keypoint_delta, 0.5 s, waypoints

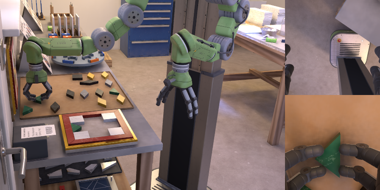R -453 668 1436, 1 100 0, 96 -1 27, 20, tips 18 -19 130, 18 17 130, -18 16 130, -18 -18 131. L 156 544 1153, 0 100 0, -76 0 65, 126, tips 18 74 147, 18 -74 147, -18 -74 147, -18 74 147. Base. Camera 682, 2 40 92, 100 -5 0

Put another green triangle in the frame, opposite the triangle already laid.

R501486499514501505485501497t500504498i500492496m500492496r500510495 L500500500499500500499500500 B500500500
